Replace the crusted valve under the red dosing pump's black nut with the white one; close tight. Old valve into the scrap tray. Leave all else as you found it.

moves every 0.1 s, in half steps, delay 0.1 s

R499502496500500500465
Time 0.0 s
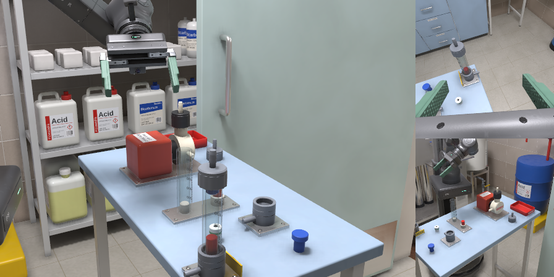C519 R468547458519556419403502478110e385457489

R500504500503504494500
R501506506508512485500
R504508513514524474500
R508510517519534462500
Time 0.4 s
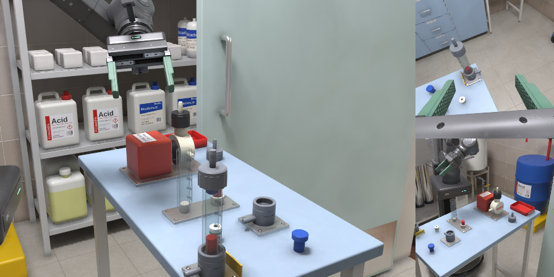C519 R468548459519558420402510485078e385457489

R509512521522540455500
R509512523524544453500
R507512523524546453500
R509512523524546455500
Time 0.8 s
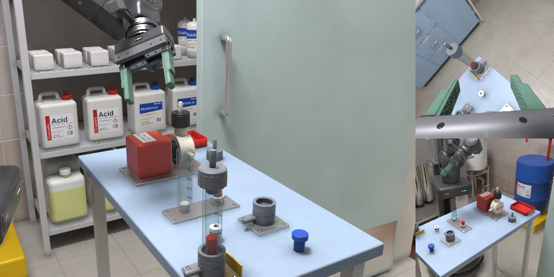C519 R470550465515565426412543519075e387457491

R508512527524546455500
R508512531522548457500
R508512533522550458500
R510514534524552459500
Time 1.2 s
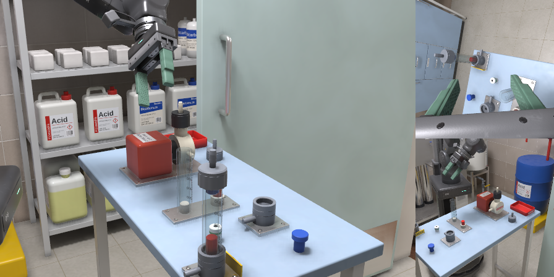C519 R472553472513573433444561555075e388458492

R508512533524554459500
R507512535523554461500
R509512538523554463500
R509512540523556465500
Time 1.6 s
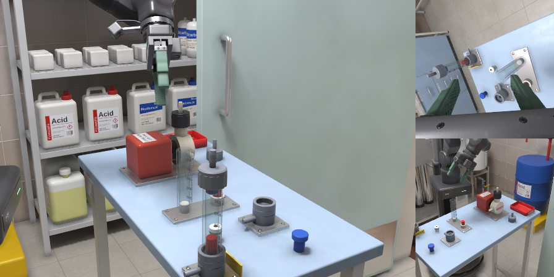C519 R474555481510580442491559580075e390459494

R507512539523556467500
R507510541522556469500
R506510543522558471500
R506510545522560471500
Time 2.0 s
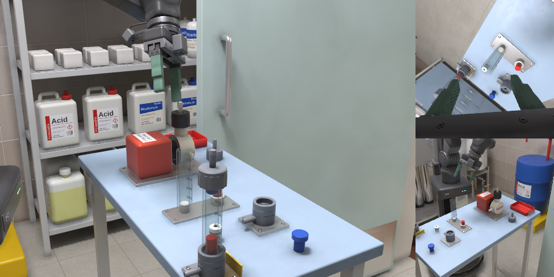C519 R476557490508587452540542582075e392459496

R506510547522562473500
R506508549522562475500
R505508551523562477500
R503506551523562479500
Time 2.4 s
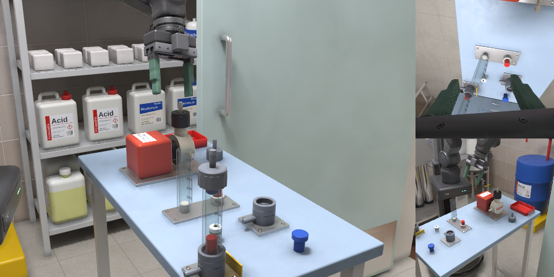C519 R478559502506593463580518557075e394460498

R503506551521564481500
R503506553520564485500
R503504555522564487500
R503502555522566489500
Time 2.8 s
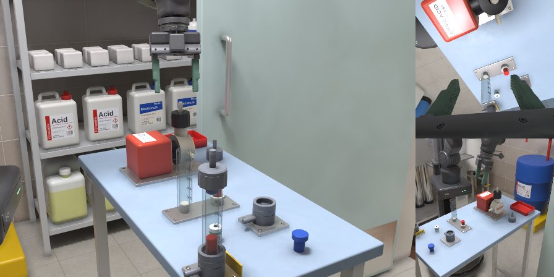C519 R479560514504597476599500514075e396461500

R501500555521566491500
R499500552521566493500
R499500552519566494500
R499500554518562498500
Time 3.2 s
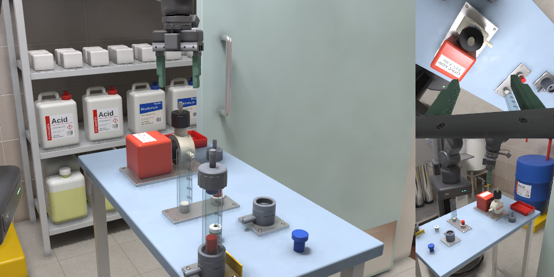C519 R480560527501599490593495463075e397462502

R499500550516552500500
R499498538512538500500
R497498522506522499500
hold
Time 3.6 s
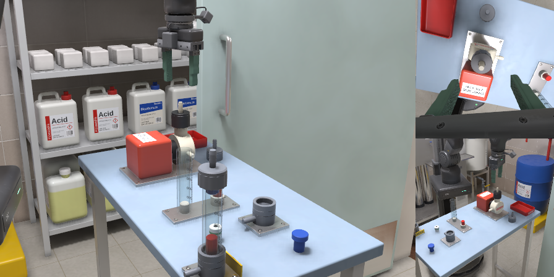C519 R480560537500600499574500433075e398463504

R498500498
hold
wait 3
R497502494
hold
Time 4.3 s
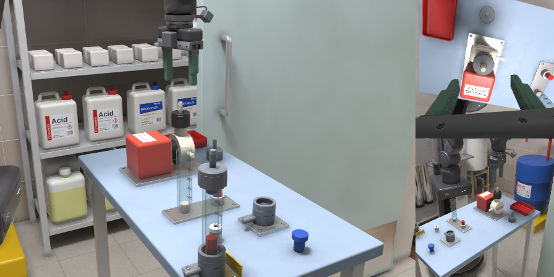C519 R480560538500600500573500432075e398463505

R497500496
hold
hold
R498520498502502500487
R498544500502504500500
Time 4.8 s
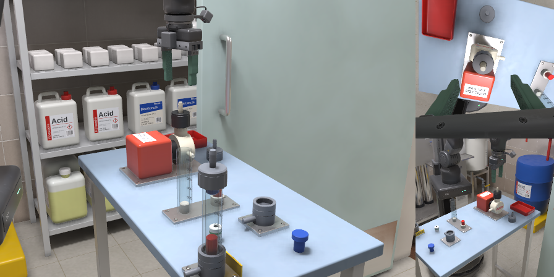C519 R480560537500600500573500432075e398463504

R498572502500504500500
R498586502500506500500
R498578500500506500500
R498560498500504498500
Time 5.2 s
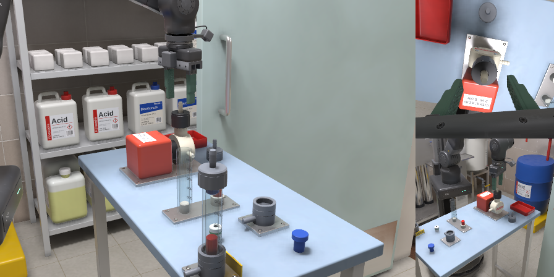C519 R480574538500600500571500429062e403466508

R496546497500504498500
R496536497
R498520498
hold
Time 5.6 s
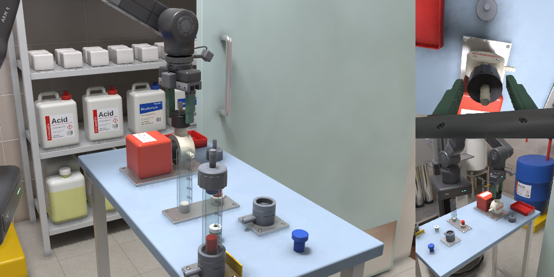C519 R479585538500600500569500428062e407469511

R498500498
hold
R499500496500502500460
R499500496500502500460
R498500498500500500460
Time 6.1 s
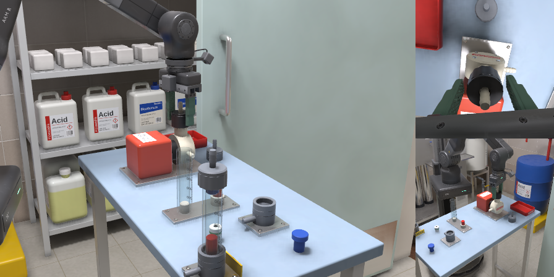C519 R480586538500600500568500427062e408469511

hold
R498500498502500500460
R498500498502500500490
R498500498500492500490
R498500498500454500490
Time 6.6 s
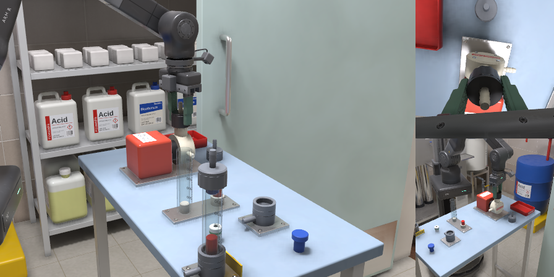C519 R480586538500600500568500427046e408469511

R498500498500410500500
R498500498500390500500
R498500498500388500500
R498500498500390500500
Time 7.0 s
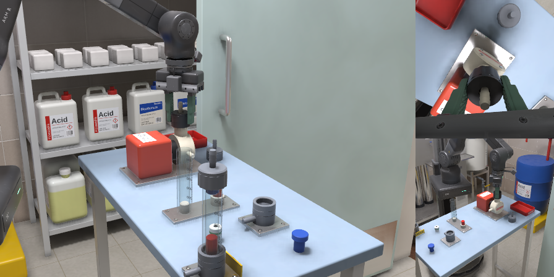C519 R480586538500600500597500474046e408469511

R498500498500390500500
R496500497500390500500
R496500497500390500500
R496500497500390500500
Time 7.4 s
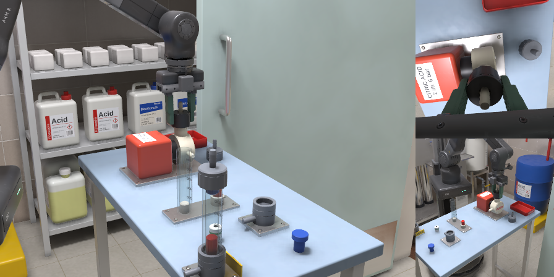C519 R480586538500600500584500554046e408469511

R496500497500390500500
R496500497500390500500
R496500497500390500500
R496500497500390500500
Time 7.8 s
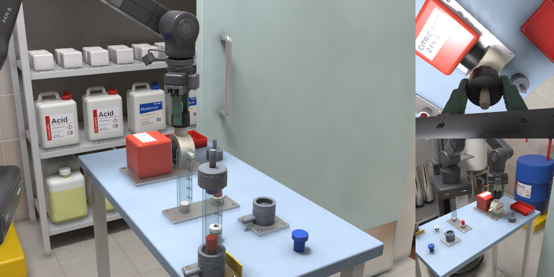C519 R480586538500600500516500599046e408469511

R497500496500390500500
R497500496500390500500
R497500496500390498500
R497500496500390498500
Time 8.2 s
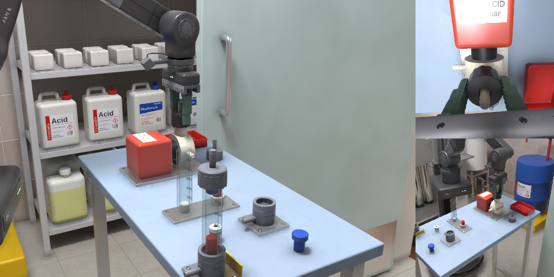C519 R480586538500600500437500578046e408469511

R497500496500390500500
R497500496500390500500
R497500496500390498500
R497500496500388498500
